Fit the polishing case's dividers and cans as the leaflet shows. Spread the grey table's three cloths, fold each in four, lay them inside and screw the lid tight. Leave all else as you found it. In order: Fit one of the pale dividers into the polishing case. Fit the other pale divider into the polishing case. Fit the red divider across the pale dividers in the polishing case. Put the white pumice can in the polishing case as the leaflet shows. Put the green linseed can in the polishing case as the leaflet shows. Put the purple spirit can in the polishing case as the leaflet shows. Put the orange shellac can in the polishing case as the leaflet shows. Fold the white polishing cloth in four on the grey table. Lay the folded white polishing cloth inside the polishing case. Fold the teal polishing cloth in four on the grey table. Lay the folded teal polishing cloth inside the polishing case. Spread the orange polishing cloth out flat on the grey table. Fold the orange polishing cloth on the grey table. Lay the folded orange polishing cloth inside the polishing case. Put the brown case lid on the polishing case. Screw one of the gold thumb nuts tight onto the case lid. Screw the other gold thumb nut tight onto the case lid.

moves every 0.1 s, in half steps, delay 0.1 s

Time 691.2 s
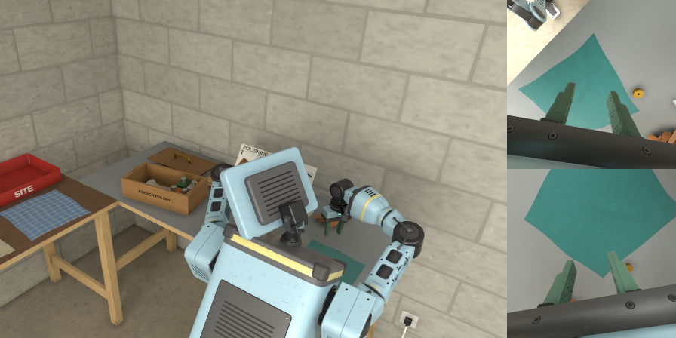C528 R596751581499600502403499476046e640703516 L559753565512599500485501599046e488704604

R514526512500534500500 L527530475496466506500
R512526510500534500500 L527530475496466506500
R512528510500534500500e498504504 L525532475498466504500
R514528510498534500500 L525532475498466504500e544494487
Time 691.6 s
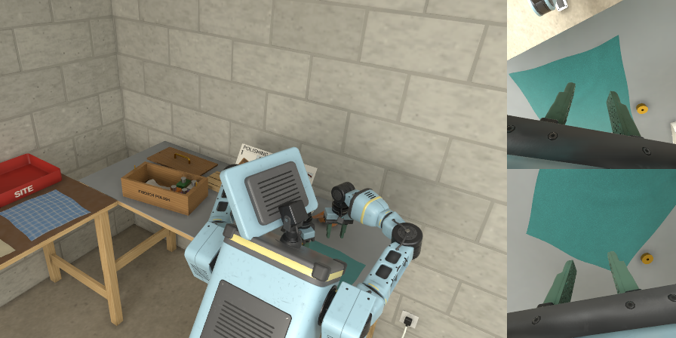C528 R599757584499600502400499503046e640705517 L565760560507600501460502592046e498704603

R512526510498534500500 L527530475498466504500
R512526510500534500500 L527530473498466504500
R512528512500534500500 L525532475496468504500
R512528512500534500500 L525530477496470504500
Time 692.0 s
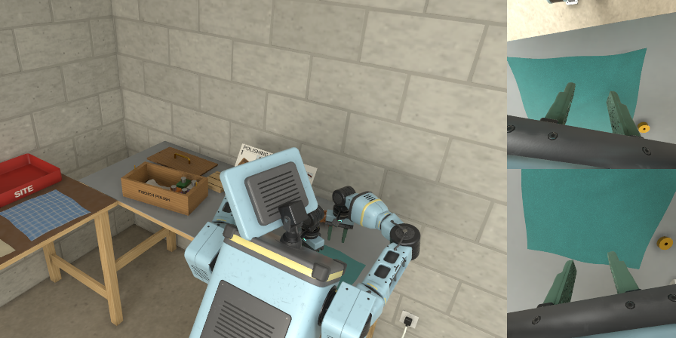C528 R602763586500600501404500529046e640708518 L571767554504600501437502578046e508704600

R512528510500532500500 L523524479498472504500
R512526510498532502500 L516518482500478504500
R512524510498530502500 L510514488500486502500
R508520508500526500500e498502502 L506508494498492500500
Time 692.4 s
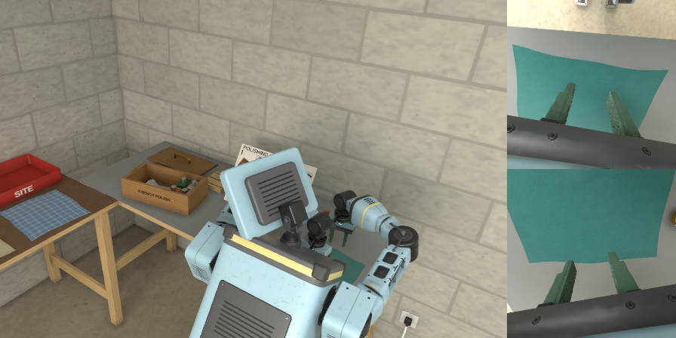C528 R605769589499600499414500552046e639711520 L575772550500600500424500565046e515705597

R506516506500520498500
R504508504500512500500
R502506502
hold
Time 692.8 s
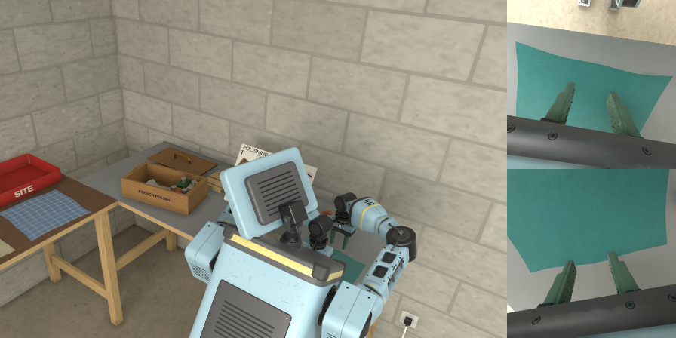C528 R606772590499600499422500562046e639711520 L575773549501600499422501563046e515705597

hold
hold
R500504500 L500504500
R500510500 L500510500
R500520498 L498518500
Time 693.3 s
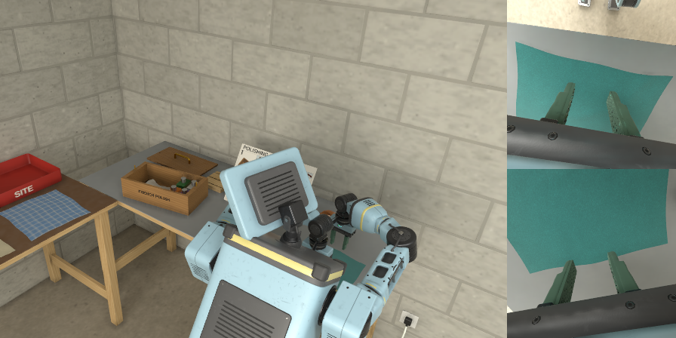C528 R606773590499600500422500562046e639712520 L575773549501600499422501563046e516706598

R502526498 L496526500
R502532500500500498500 L496530500502500500500
R502532500 L498530500
R500530500 L498526498
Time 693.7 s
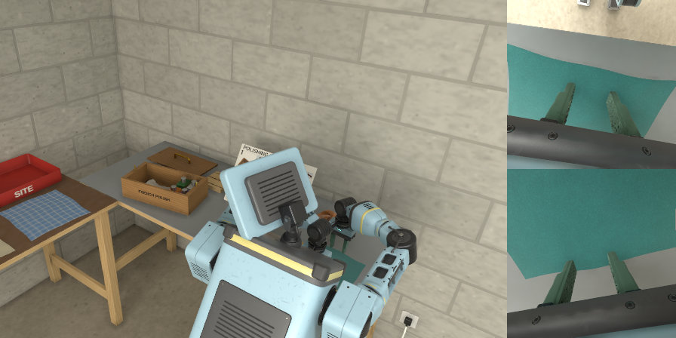C528 R606779590500600499422500562046e640715521 L575779549500600500422500563046e517709598

R500522500 L498522498500498502500
R500516500 L500516500e504498498
R500510500 L500510502500500500500e502498498
R500506500 L500506500
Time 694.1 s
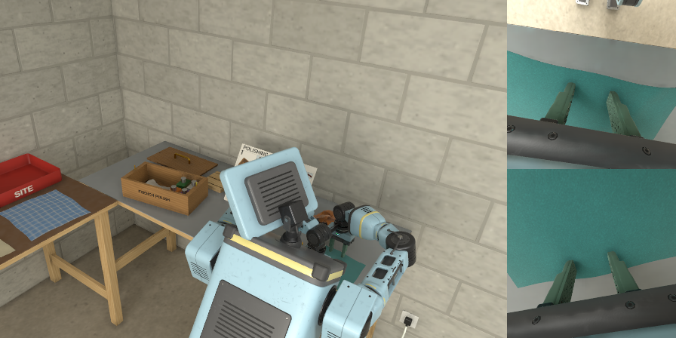C528 R606783590500600500422500562046e640717521 L574783549500600500422500562046e517710598

R500506500
R500506500500500500500 L500506500
hold
hold
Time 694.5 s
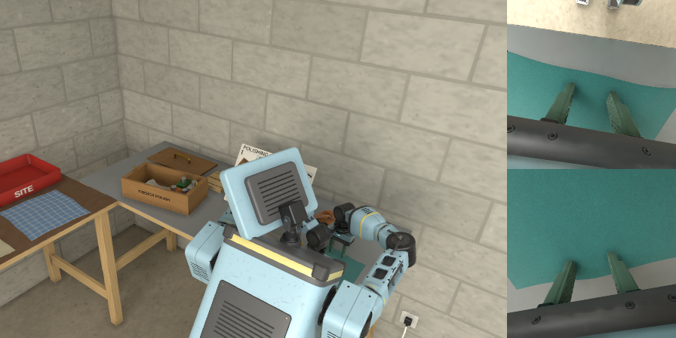C528 R606783590500600500422500562046e640717521 L574783549500600500422500562046e517710598

hold
R500508500500500500497 L500508500500500500497
hold
L500508500500500500497
hold
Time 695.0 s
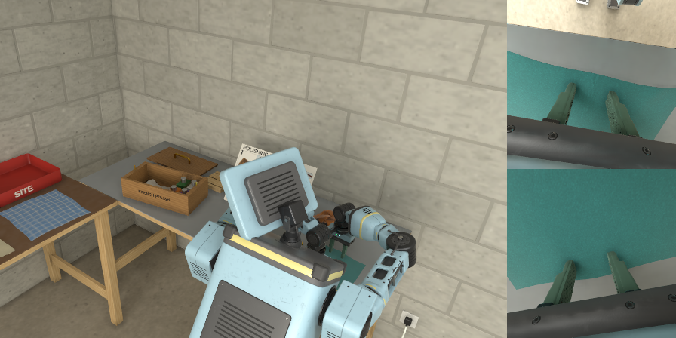C528 R606783590500600501422500562046e640717521 L574783549500600500422500562041e517710598

L500508500500500500497
hold
R500508500498500500497 L500508502500502500497
hold
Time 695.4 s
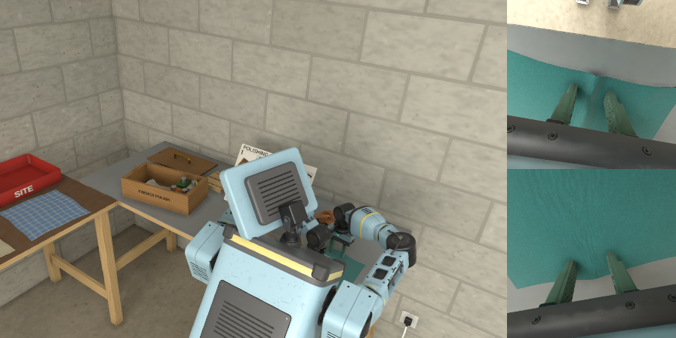C528 R606783590500600500422500562040e640717521 L574783549500600500422500563036e517710598

R500508500500500500497 L500508500500500500497
hold
R502508500498500500497 L500508500500500500497
hold
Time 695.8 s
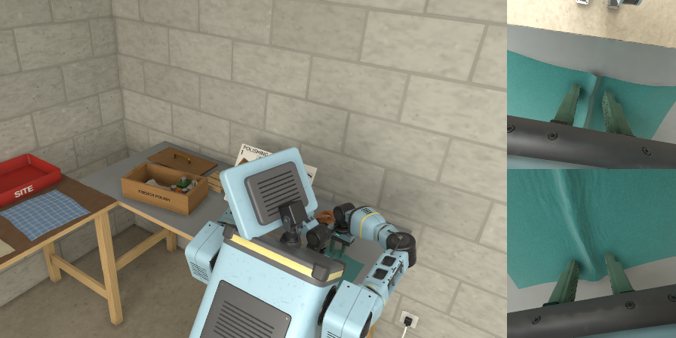C528 R606783590500600500422500562035e640717521 L574783549500600500422500563030e517710598

R500508500500500500497 L500508502500500500497
hold
R502508500500500500497 L500508500500500500497
hold
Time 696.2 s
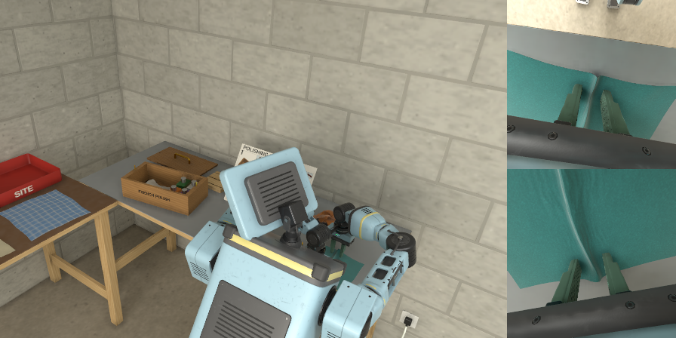C528 R606783590500600501422499562029e640717521 L574783549500600500422500563025e517710598

R500508500498500500497 L500508500500500500497
hold
R500508500500500500497 L500508502500500500497
hold
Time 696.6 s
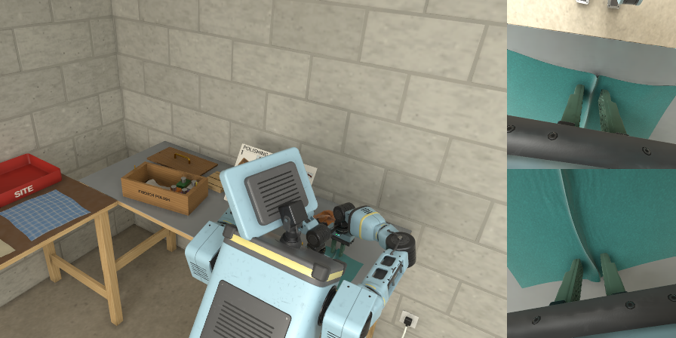C528 R606783590500600500422500562024e640717521 L574783549500600500422500562020e517710598

R502508500500500500497 L500508500500500500497
hold
R502508500498500500497 L500508500500500500497
hold
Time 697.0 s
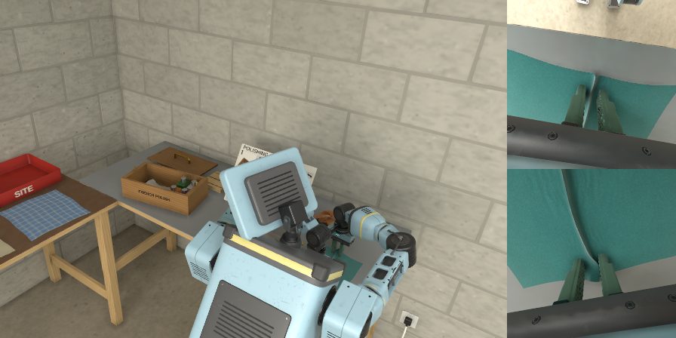C528 R606783590500600500422500563018e640717521 L574783549500600500422500562015e517710598

R500508500500500500497 L500508500500500500497
hold
R502508500500500500497 L500508500500502502497
hold
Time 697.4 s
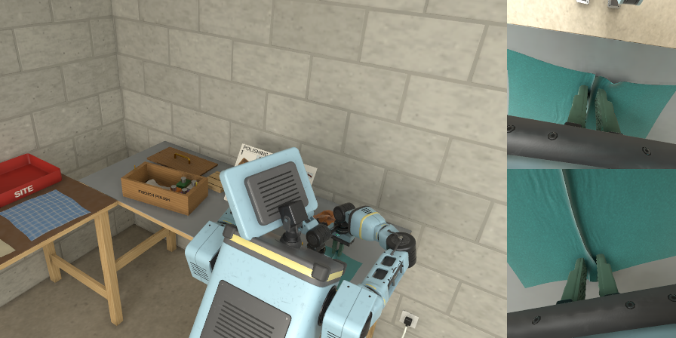C528 R606783590500600501422499563013e640717521 L574783549500600501422500563010e518710598

R500508500498500500497 L500508502498500500497
hold
R500508500500498500497 L500508500500500500497
L500508500
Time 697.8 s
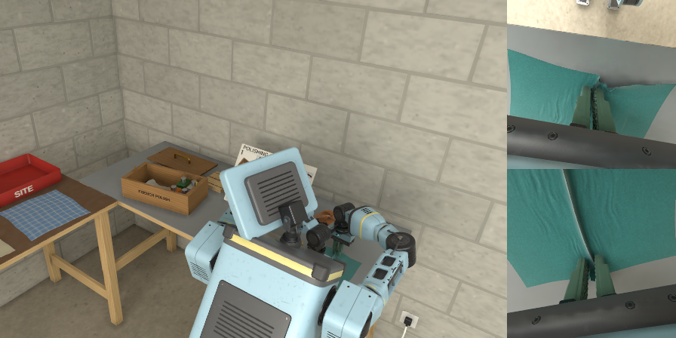C528 R606783590500600500422500562009e640717521 L574783549500600500422500563002e517710598

hold
R502508502498500500497
Re498498502
L500508500500500500507
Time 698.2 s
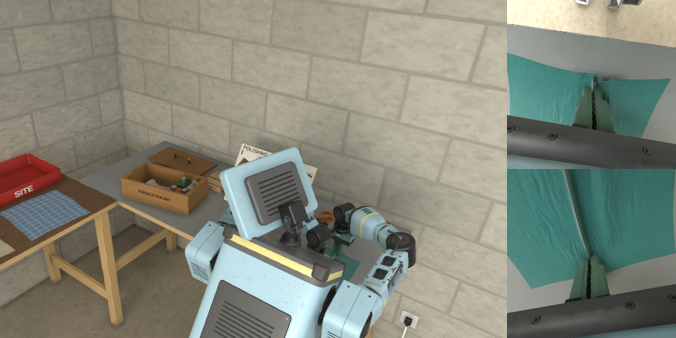C528 R606783590500600500422500562002e640717521 L574783549500600500422500563002e517710598

hold
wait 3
R500504500 L498504500
R500498500 L498500500
R500490502 L498492500
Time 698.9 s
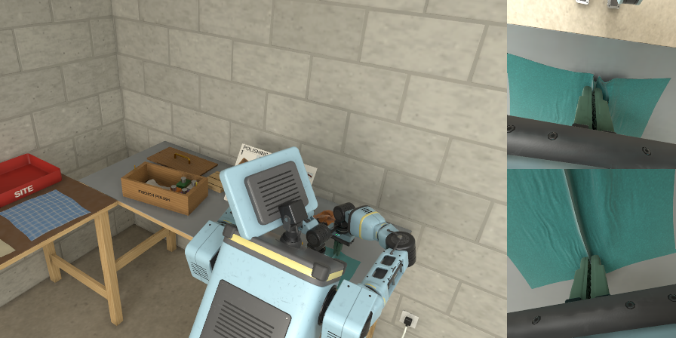C528 R606783590500600500421500562002e640717521 L574783549500600500422500563002e517710598

R500480502 L498482500
R498472502502500500500 L498472500
R498468502 L496468502
R496464504 L494466506
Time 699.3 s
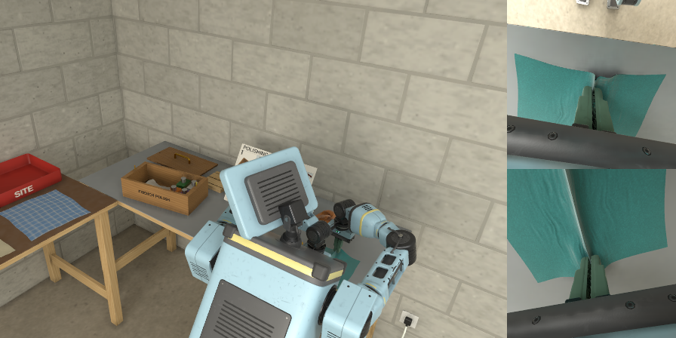C528 R606778590500600500422499562002e640714520 L574778549500600500422500563002e516707598

R492460508 L492462508
R486458510e484478506 L488458510
R486456510e480476509 L484456512
R484456512e478476509 L482456512
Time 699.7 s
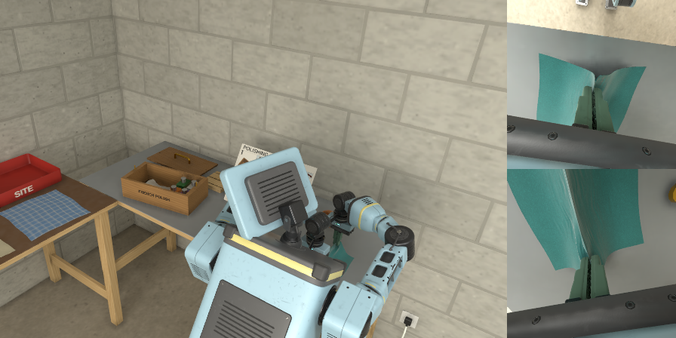C528 R603769592500600500421500562002e636710522 L571769552500600500422500563002e511703599

R484456514 L484458512
R484462514 L484462514
R482464516 L482464516
R480466517 L480466515e470482501
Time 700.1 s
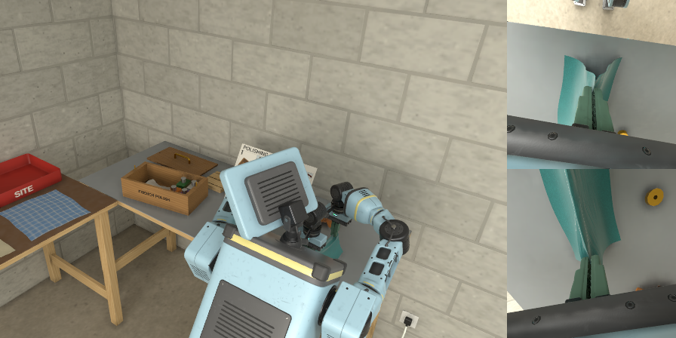C528 R600759595499600500421499562002e631706524 L567760555500600500422500563002e505700600

R480470515 L480468515e470482501
R480472515 L480470515500500502500e474488501
R482472516 L482474516e474492503
R486478512 L486480512e478492501
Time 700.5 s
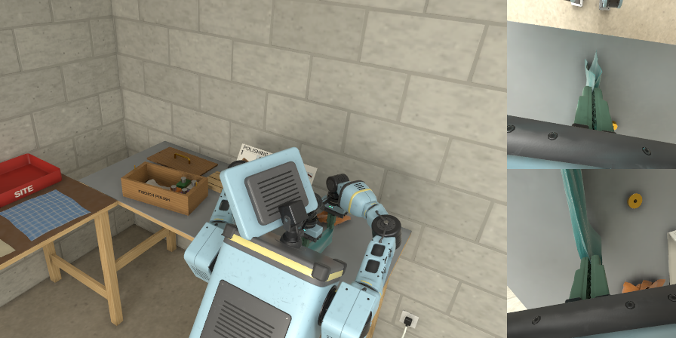C528 R595753599500600500421500562002e625704527 L563753558500600500422500563002e498697600

R490484508 L490484508
R496492504 L494492504
L498496502
R500500502
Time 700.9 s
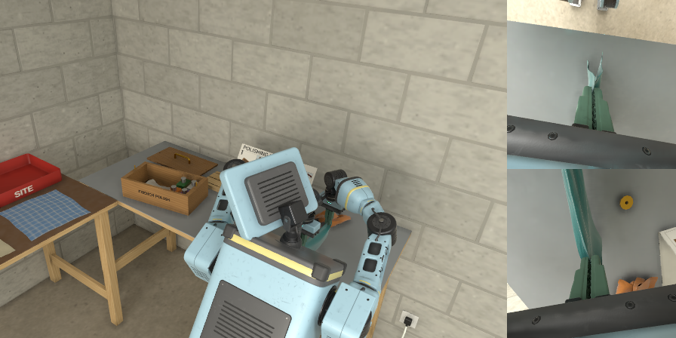C528 R594751600500600500421500562002e623703528 L562751559499600500422499563002e496696600

hold
hold
hold
hold
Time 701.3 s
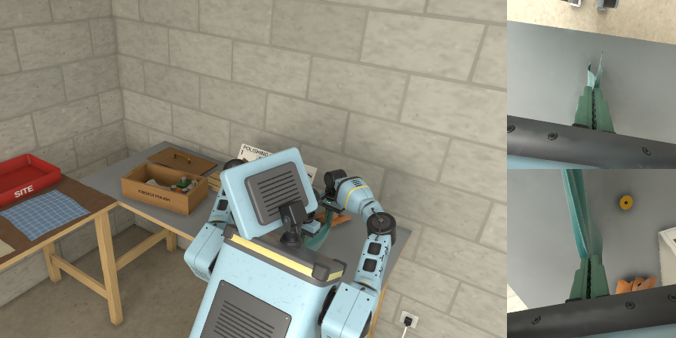C528 R594751600500600500421500562002e622703528 L562751559500600500422499563002e496696600

hold
hold
hold
hold
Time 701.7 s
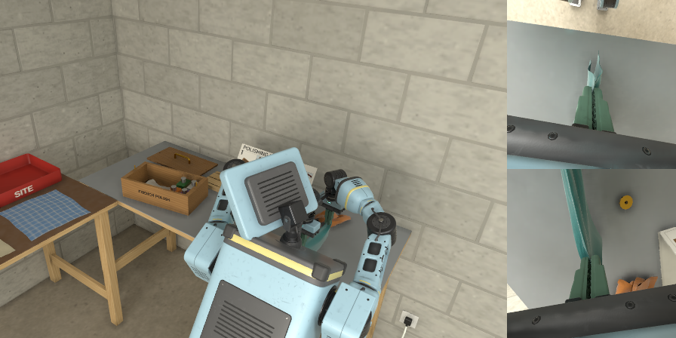C528 R594751600500600500421500562002e622703528 L562751559500600500422499563002e496696600

hold
hold
hold
hold
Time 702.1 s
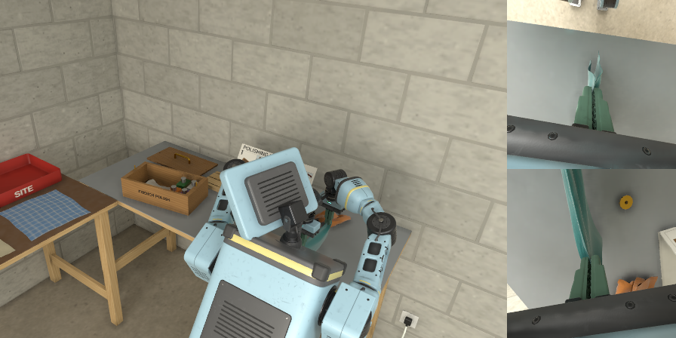C528 R594751600500600500421500562002e622703528 L562751559500600500422499563002e496696600

hold
Le502516508
Le508530512
Le508536514
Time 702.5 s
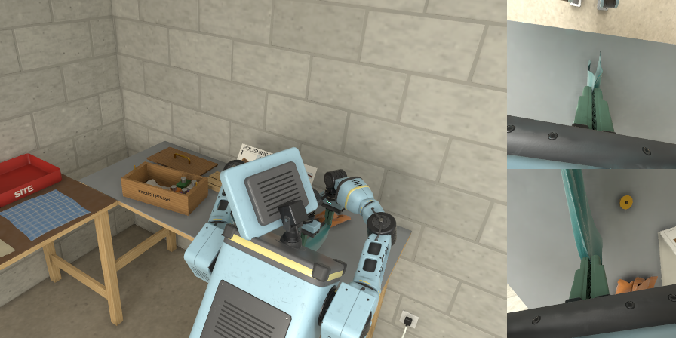C528 R594751600500600500421500562002e622703528 L562751559500600500422500563002e497699601

R500504500 L500504500
R502508498 L502508500
R504514496 L504514496
R506522496 L506522494
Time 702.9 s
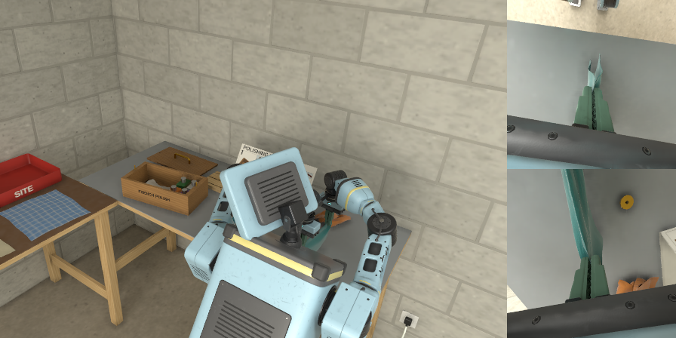C528 R594752600500600500421500562002e624704528 L562753559499600500422499563002e498702602

R508528494 L508528494
R510528492502500502500 L508530492
R512526490 L510528490502500502500
R514526488502500504500e528508485 L514526488504500504500
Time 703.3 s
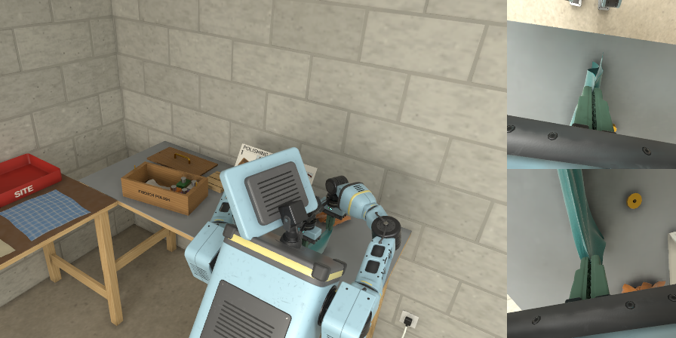C528 R597759598498600501421498562002e628707526 L564760557498600501422498563002e502705602

R514526488504500506500e530508485 L516526486504500506500
R516526488504500506500e533510481 L516526486504500506500
R516526486504500504500 L518524486504500504500
R518524486506500506500 L518522486504500504500
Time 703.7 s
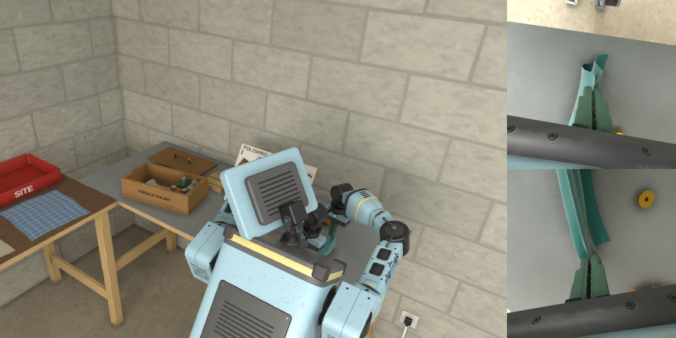C528 R600764595495600504422494562002e635709522 L568765554495600504422493563002e510706600

R518522486506500506500 L518522486506500506500
R518520484506500506500 L518520484506500506500
R518520484506500508500 L518520484506500506500
R520520485506500508500 L518520484506500508500
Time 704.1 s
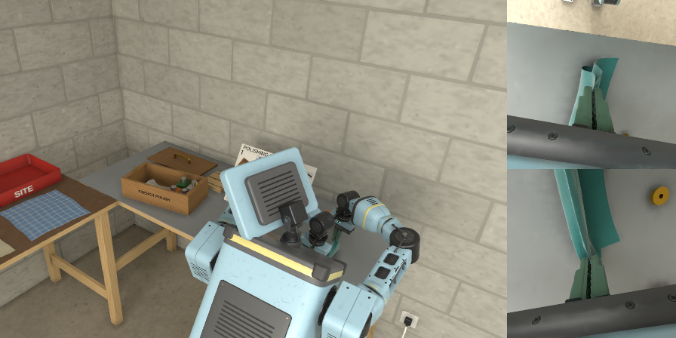C528 R604769592489599509422486562002e643712517 L572769551490599508423487562002e519707596

R520520485504500506500 L520520485506500508500
R518518484504500506500 L520520485506500506500
R518518484506500508500 L518518484504500506500
R518518486506500508500 L518516484504500506500
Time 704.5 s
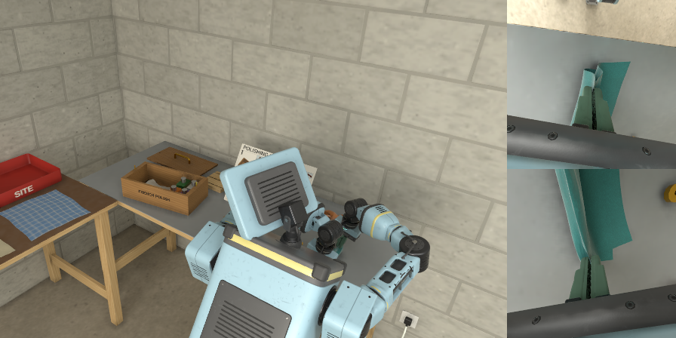C528 R608773588484598512423480561002e649716511 L576773548484598512424480561002e527709592

R518516486506500506500 L518516486506500506500
R516514486506500506500e521508477 L516514486506500506500
R516514486506500506500e521506475 L516514486506500506500
R516512486504500506500 L516514486506500506500
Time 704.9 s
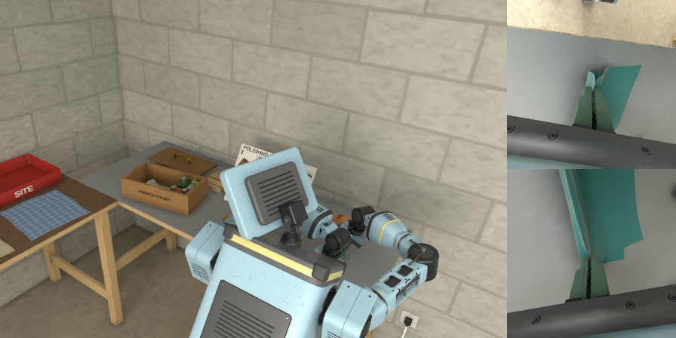C528 R612777585479596517425473560002e654718505 L580777545479596517425473560002e534710586

R518514486504500506500 L516514486504500506500
R516514486506500506500 L516512486504500506500
R514514488506500506500 L514512486504500506500
R512510490504500506500 L512512488504500504500
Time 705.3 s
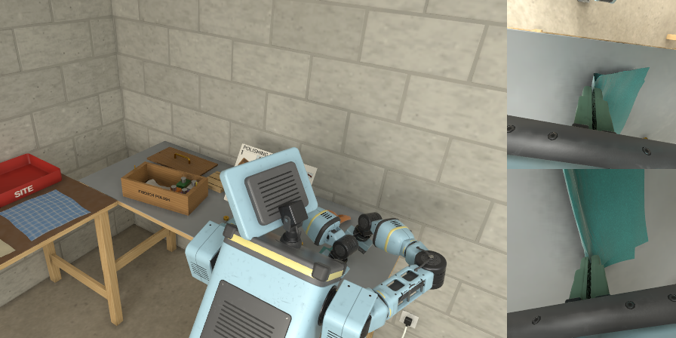C528 R616779583475595520426468559002e659721500 L583780542475595520426468559002e541712581

R510508492502500504500 L510508492504500504500
R506506496 L506504496e512512490
Le504514500
hold
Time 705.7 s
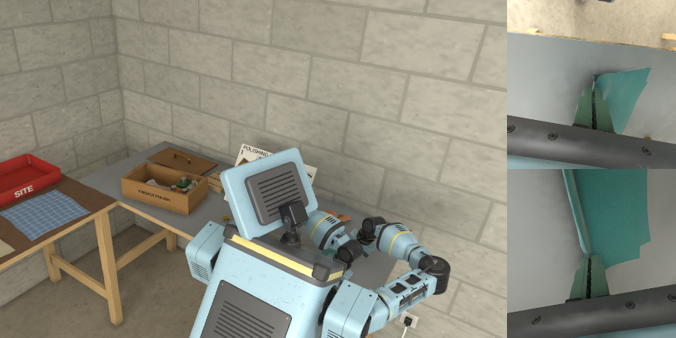C528 R617781582473594521426466558002e660723498 L585781541473594522427466559002e543714579

hold
hold
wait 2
R500500500502500500507 L500500500500500500510
L500500500500500500507
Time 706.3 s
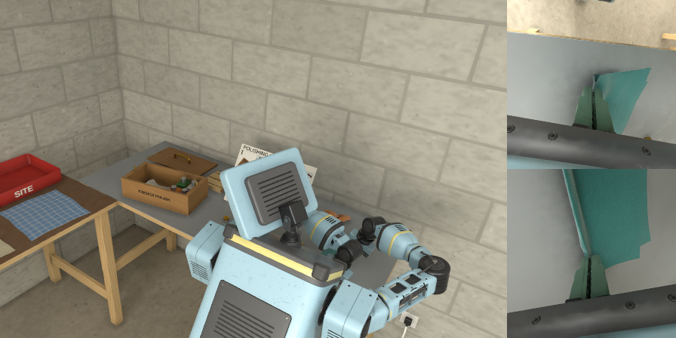C528 R617781582473594522426465558008e660723498 L585781541473594522427466559012e543714579

hold
R500498500500500500497
hold
hold
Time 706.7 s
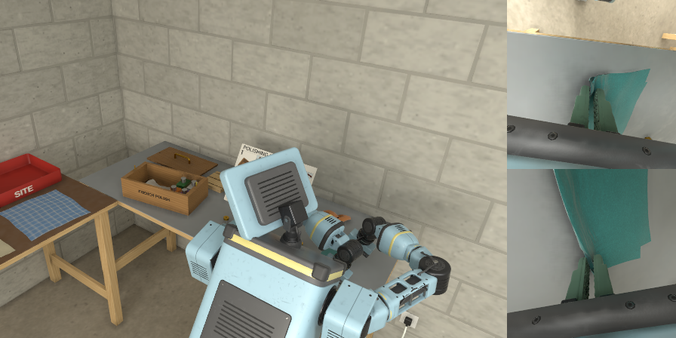C528 R617780582473594522427465558002e660723497 L585781541473594522427466559008e543714579

R500500500500500500513 L500500500500500500507
hold
hold
R500500498
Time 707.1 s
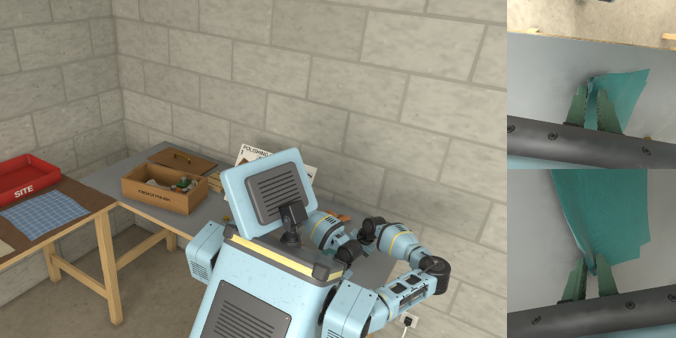C528 R617780582473594522427465558015e660723497 L585781541473594522427466559015e543714579

R500500498500500500507 L500500500500500500507
R502498500 L502498498
R502496500498500500505 L502494498498500500505
R504488498496500498500 L504488496498500498500
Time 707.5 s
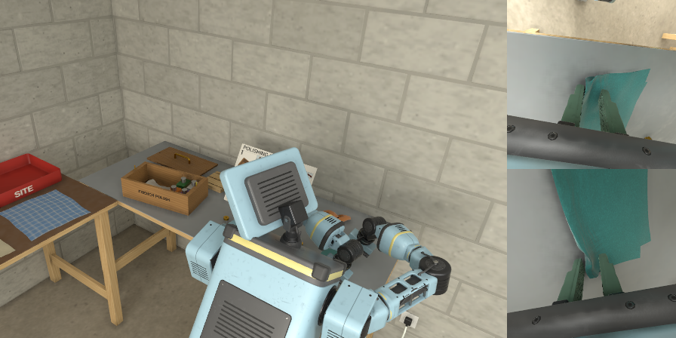C528 R617780581473594521427466559027e660723497 L585780540473594521427466559027e543714579

R504482496496500496504 L506482496496500494504
R506474494494500492500 L506474494494502492500
R508470494492498490500 L506470496494502492503
R502470500492492490500 L504470500492508492500
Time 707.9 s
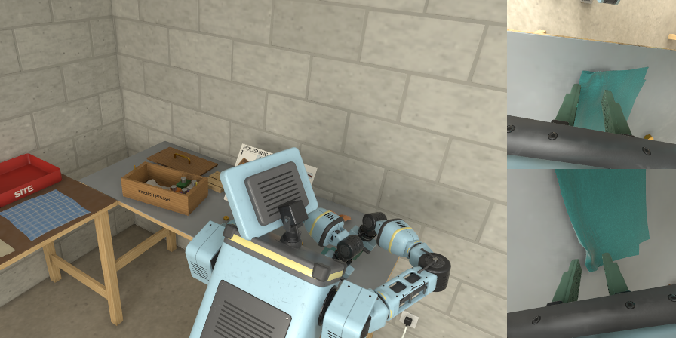C528 R619775580478596517424472559031e659719498 L587775539479596518426472561034e541712581

R494474506492488488503 L500474504492514490500
R486480516492482486500e469472539 L494478510494520490500
R479486521492476484500 L486484516494526492503
R475488525492472484500 L483486520494530490500
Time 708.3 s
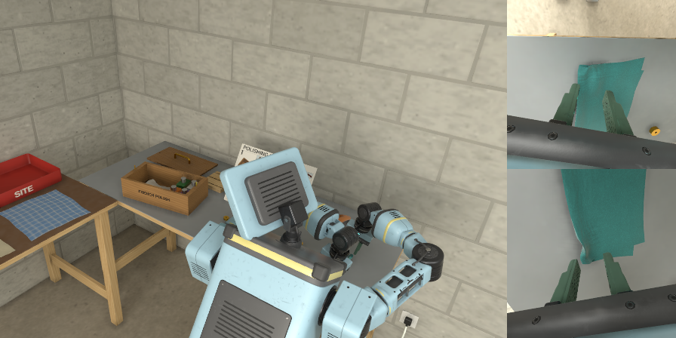C528 R616770583487599509415484550034e653713506 L585770541488598515434480573037e535710586

R475492527492472484500 L481488522494532490500
R473492531492470486500 L481488522494532490500
R473496531494470488500 L481488522494532492503
R471502531496470490500 L481488520494532492500
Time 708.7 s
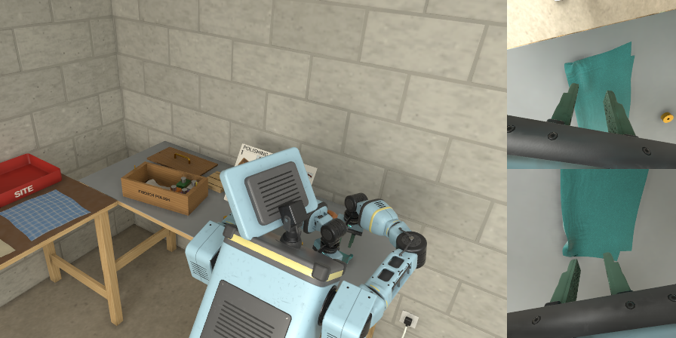C528 R610768590496600502404496529034e643712517 L581767546499599512453489588040e526711593

R471506531496468492500 L481488520494532492500e453500529
R471510533498466496500 L481488520494532490500
R471514533500468498500 L481488520494532490503
R473516529500472500500 L481490522494532492500
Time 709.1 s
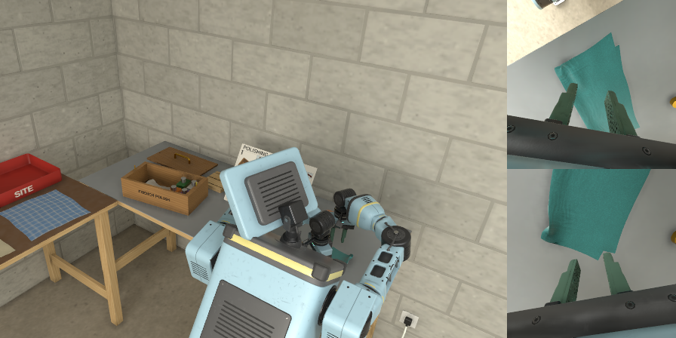C528 R604771597500600500400500505034e634714525 L577765550509599507476495597043e516712599

R479512523502476500500 L485492522494532492500
R486508518502484500500 L487494520494532492500
R492504510500492500500 L489496520496534494500
R496502504500496500500 L493498524498534494500
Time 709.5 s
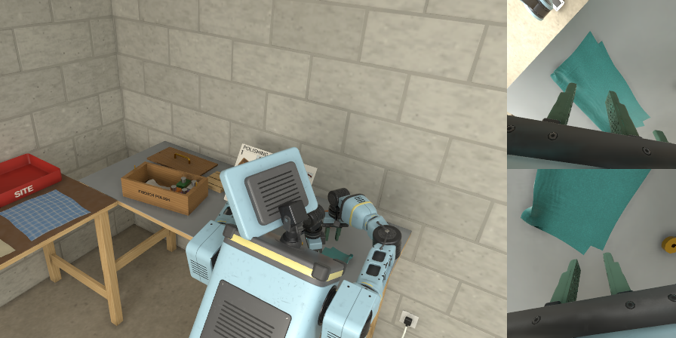C528 R600773601499600500400499491034e629716528 L574763555516599499504500600043e506716604

L497502524498534496500
L497502522498534496500
L497502524498534494500
L497504524498532494500e474514507
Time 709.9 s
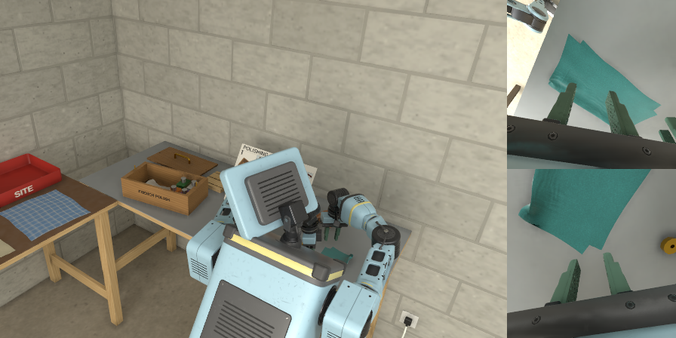C528 R600773601499600500400499491034e629716528 L574763560518598494527501596043e500721606

Re498492500 L497502524500534496503e474508507
L495502522500534496500
L495502522498532494500
L497502520498530494500
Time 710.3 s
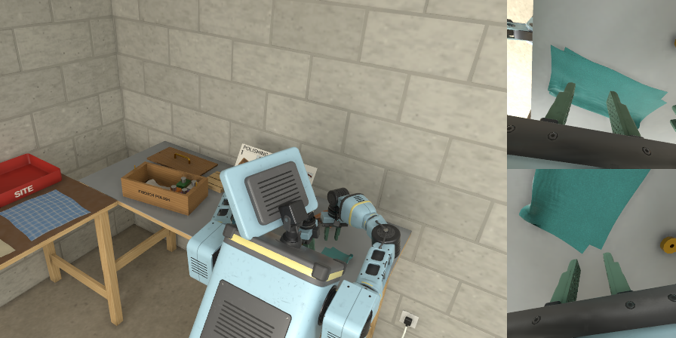C528 R600773601499600500400499491034e629715528 L573764565520597488550501586046e495724608

L498502518498526496500
L498502512500518498500
L498500508500512498500
L500500504
